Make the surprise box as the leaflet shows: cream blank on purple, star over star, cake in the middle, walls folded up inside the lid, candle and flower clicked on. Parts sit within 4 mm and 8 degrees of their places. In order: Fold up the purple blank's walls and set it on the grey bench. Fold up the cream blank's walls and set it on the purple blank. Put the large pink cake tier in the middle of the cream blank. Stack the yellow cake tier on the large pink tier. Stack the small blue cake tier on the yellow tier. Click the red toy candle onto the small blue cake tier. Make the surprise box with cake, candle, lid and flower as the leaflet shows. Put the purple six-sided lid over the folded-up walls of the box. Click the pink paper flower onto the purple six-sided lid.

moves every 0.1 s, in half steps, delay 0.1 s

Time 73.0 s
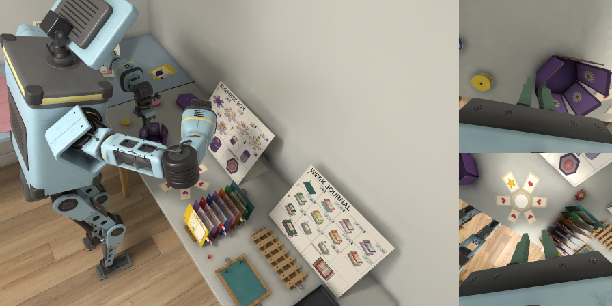C548 R500757472499600500599501484032e491685397 L435805549503600497561496420019e377742603

R518596580502558499500 L494500506
R518596578502558499513 L496502506
R518590574502554499500 L497500505
R516582568502548499506 L499496503
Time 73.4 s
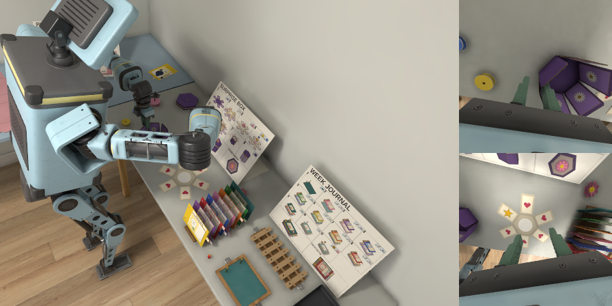C548 R504777489499600500583500444060e499692418 L434805550503600497560496420026e376741604

R513562552502538499500 L500482500
R509540533502526499500 L498462501
R503520516 L496436506500504500500
R500506506500504500500 L490416514500512500500
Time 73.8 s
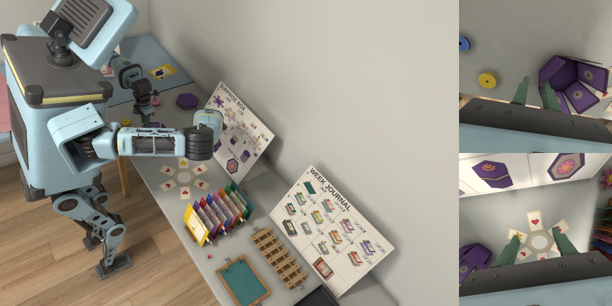C548 R507791501499600500563501422066e500700432 L434800551503600497561496420026e376739605

R501500502 L473414540503528501500
L457420567503544501500
L451424580503552501500
L449424582503552501500
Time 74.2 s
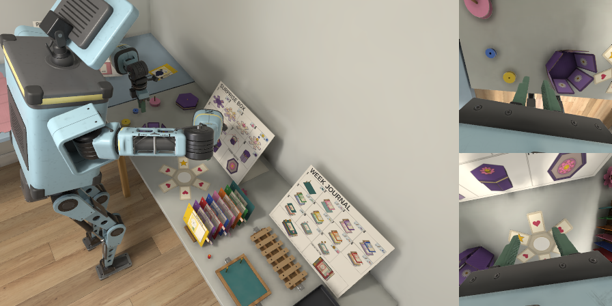C548 R507792501499600500561501421066e500701434 L429782559502600498543497410026e369728611

L449422582503554501500
L449422582504554501500e416440520
L449422582504554501500
L449422580503554501500
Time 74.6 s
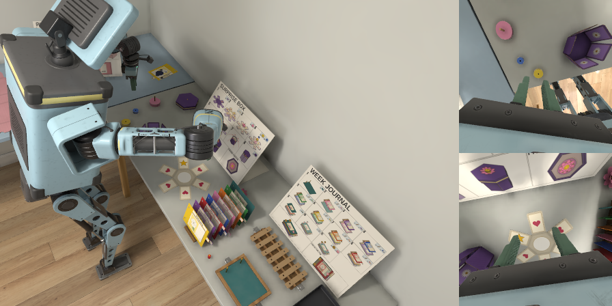C548 R507792501499600500561501421066e500701433 L417765577501600499504499400026e350715617

L451428575503550501500
L458436569503544501500
L469452553503534501500
L480468534502524499500
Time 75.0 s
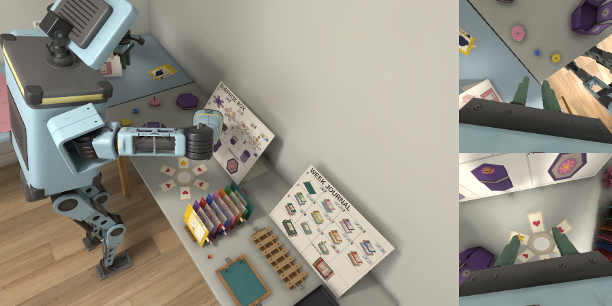C548 R507792501499600500561501421066e500701433 L407748594501600500467500406026e334708617

L491484518
L497496505
L500500500501500502500
hold
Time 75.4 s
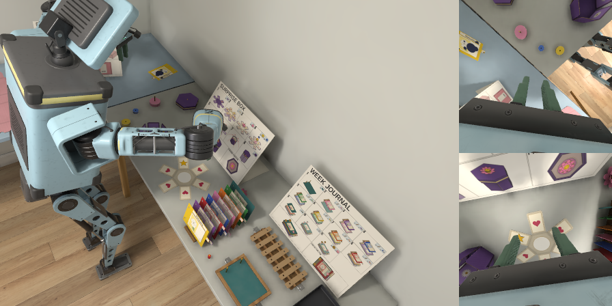C548 R507792501499600500561501421066e500701433 L404744598501600500457500410026e330706617

hold
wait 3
R499500498
hold
hold
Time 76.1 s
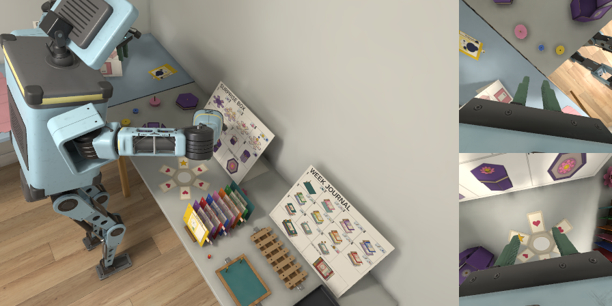C548 R507792501499600500561501421066e500701433 L404744598500600500457500410026e330706617

hold
R500520500
R501542502e501516515
R501568502
R503584501499500498500
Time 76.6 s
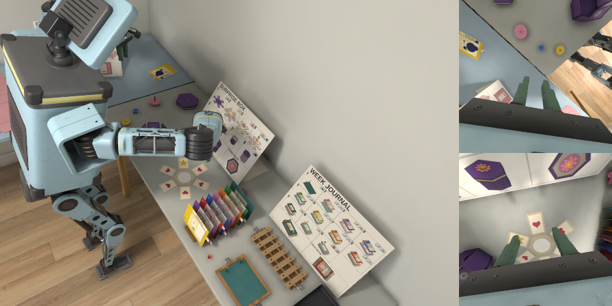C548 R507797501499600500561501421066e500703435 L404744598500600500457500410026e330706617

R502586499 L500500500
R500574500
R500556500
R500536500
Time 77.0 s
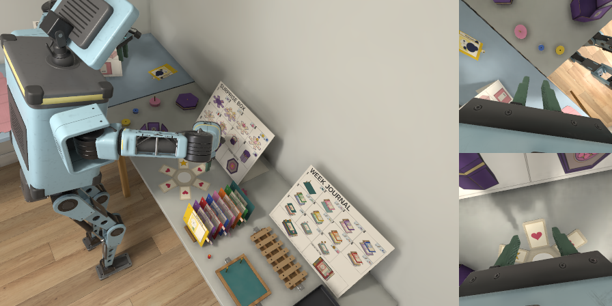C548 R507814501499600500561500421066e500713440 L404744598500600500457500410026e330706617

R500518500
R500506500
hold
R500502500498500501497
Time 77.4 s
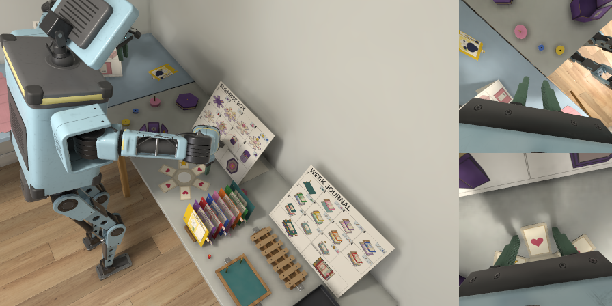C548 R507819502500600500561500421066e499717441 L404744598500600500457500410026e330706617

hold
R502502499500500500497
hold
R501502497499500498497
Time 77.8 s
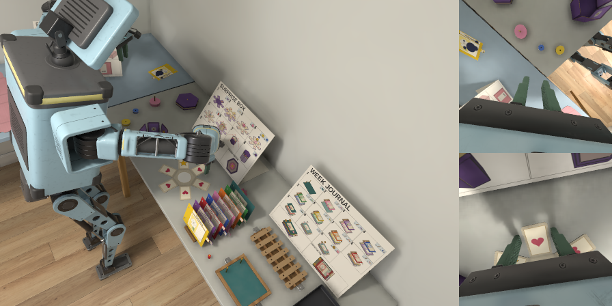C548 R507819502499600500562500421060e499717441 L404744598500600500457500410026e330706617

hold
R500502500500500500497
hold
R501502497500500500497
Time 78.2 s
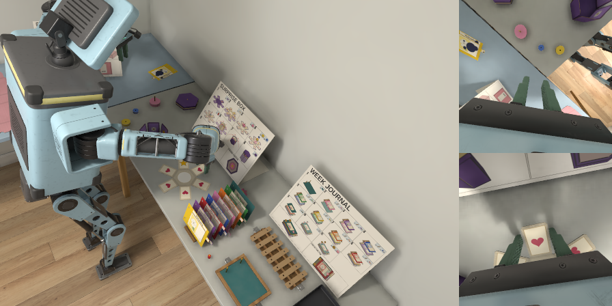C548 R507819502500600500562500421054e499717441 L404744598500600500457500410026e330706617

hold
R502502499500500500497
hold
R500502500500500500497
R500502500500500500497
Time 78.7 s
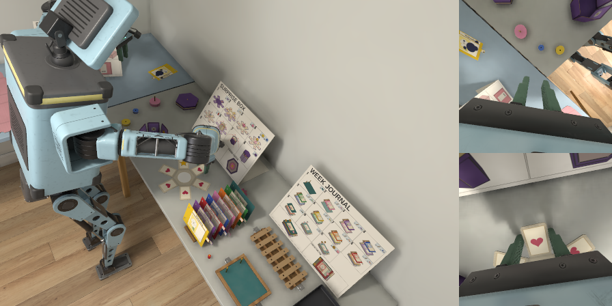C548 R507819502499600500562500421050e499717441 L404744598500600500457500410026e330706617

R500502500500500500497
R500502500500500500497
R500502500500500500497
R500500500500500500497
R500486500500500500497 L502498499
R500464500500500500497 L504494501500496500504
R500438500500500500497e504456488 L512480498500486500500
R500422500500500500497 L522466495500474500504
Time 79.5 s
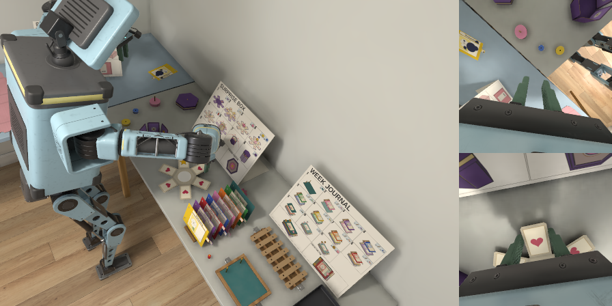C548 R507815502499600500562500421050e500714440 L404744598500600500458500409030e331706617

R500406500500500500497 L530454494498468501500
R499398498498500501497 L532452494498464501500
R500392500498500501497 L532450494500464500500e541476503
R498392501498500501497 L529452492500466500500e536466501
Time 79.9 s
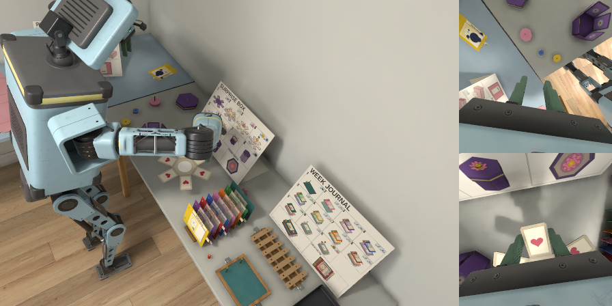C548 R507795501500600500562500421050e500702435 L410734597500600500480500402034e339703618

R499392498500500500497 L529454492500468500500e531460498
R500388500 L530454494500468500500e530458496
R500392500e491446484 L530456494498468501500e529460492
R498394501e488448489 L530456494497468499500e527458491
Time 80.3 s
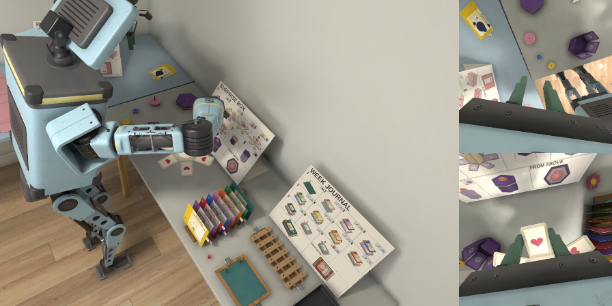C548 R507771501500600500562500421050e499690429 L417724596500600500506500400034e347695617

R497390505499506503500 L532454489492468496500e522458491
R493398511499514503500 L533460478480470492500e517478494
R487416530500532500500 L539470460456476481500e496506501
R480438547500552500500 L544482443432484468500e473538509
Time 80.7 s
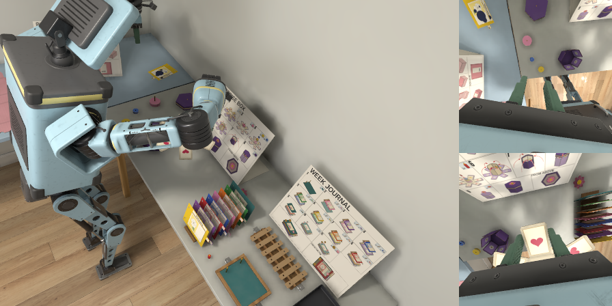C548 R506747502499600500558500418050e496679427 L424714593504600493530492405034e352687616

R472452556500560500500 L543486439421488459500e458560512
R466458556500562500500 L542484437418490458500
R460458551500562500500 L542478435418490456500
R455458549500562500500 L540476438416490456500
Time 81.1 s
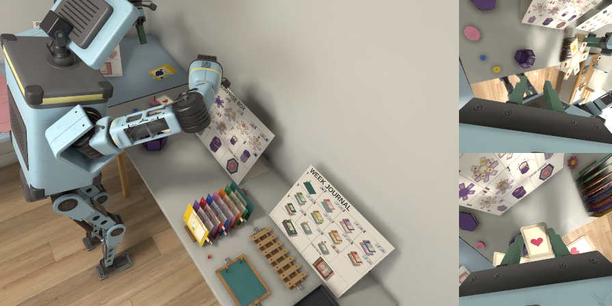C548 R500735514499600500518500402050e493671437 L434710580532577444529436429034e345698618

R449460549502562499500 L538476443418490456500
R449462549502558499500 L535478453423490458500
R458470537500546500500 L527482468439490468500
R470480525500532500500e479476526 L518488479457492479500
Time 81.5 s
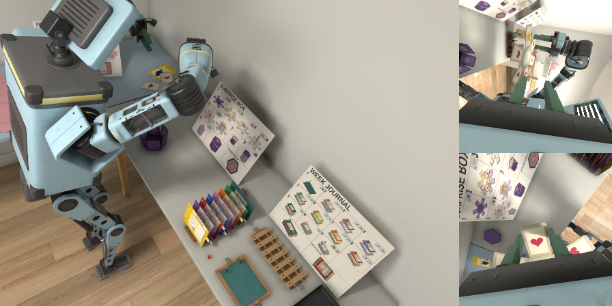C548 R489726524500600500472500404050e488664447 L442705567553519417506402482034e338713617

R485490511502516499500e487484513 L509494489477496489500
R495498504 L503500495
R500500500501500502500 L501500497499500498500
hold
